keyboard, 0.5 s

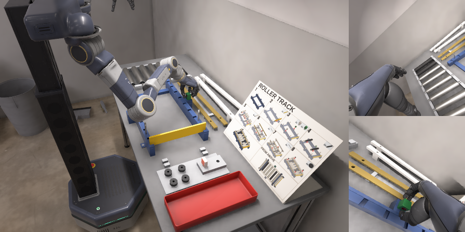R 71 708 1102, -1 100 1, 94 1 33, 32, tips 15 23 125, 23 70 126, 6 70 125, -10 42 58, -22 41 53. L -304 355 1490, 0 100 0, -93 0 -36, 96, tips 15 12 123, 21 -106 124, 4 -106 125, -13 -107 122, -28 -104 102. Base. Camera 794, -1 61 79, 100 1 0

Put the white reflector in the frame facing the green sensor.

R> d1 r23 s2 z4 ring 0 0 5 little 0 0 4
